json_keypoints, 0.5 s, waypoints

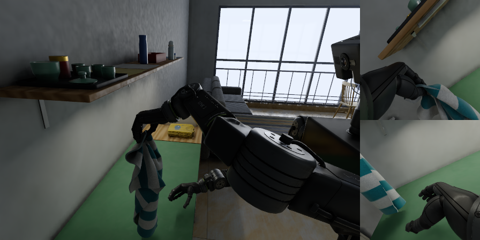R 544 -152 877, 44 79 -42, 88 -48 0, 67, tips 13 0 104, 18 79 106, 3 79 105, -11 79 102, -24 80 90. L 642 -7 1238, 37 3 -93, -93 -6 -37, 0, tips 11 -30 105, 18 -42 105, 2 -43 107, -10 -39 103, -23 -40 92. Base. Camera 452 521 1500, 12 -93 -35, -99 -14 2
{"right": {"points": [491.8, -246.9, 927.8, 505.9, -130.8, 876.8, 582.3, -172.5, 877.1], "thumb": [12.9, -0.5, 104.5], "index": [18.0, 79.0, 105.6], "middle": [3.1, 79.3, 105.4], "ring": [-10.5, 79.5, 101.8], "little": [-23.6, 80.4, 89.7]}, "left": {"points": [596.9, -10.2, 1348.9, 632.3, -7.6, 1233.8, 651.0, -6.3, 1241.3], "thumb": [10.9, -29.5, 105.2], "index": [18.1, -41.7, 105.4], "middle": [2.5, -42.9, 107.2], "ring": [-10.5, -38.6, 102.8], "little": [-23.2, -40.1, 91.8]}, "base": [0.0, 0.0, 0.000]}

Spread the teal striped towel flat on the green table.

{"right": {"points": [509.8, -239.3, 922.1, 530.5, -128.9, 871.3, 581.9, -153.1, 871.3], "thumb": [13.0, 16.2, 104.5], "index": [17.9, 63.5, 105.6], "middle": [3.1, 62.1, 105.4], "ring": [-10.5, 61.3, 101.9], "little": [-23.1, 63.6, 91.8]}, "left": {"points": [597.1, -9.1, 1348.8, 632.4, -6.9, 1233.8, 651.0, -5.9, 1241.2], "thumb": [20.0, -75.0, 74.4], "index": [14.0, -15.2, 89.6], "middle": [4.6, -26.2, 97.5], "ring": [-10.4, -38.2, 102.6], "little": [-23.6, -40.6, 91.8]}, "base": [0.0, 0.2, 0.000]}
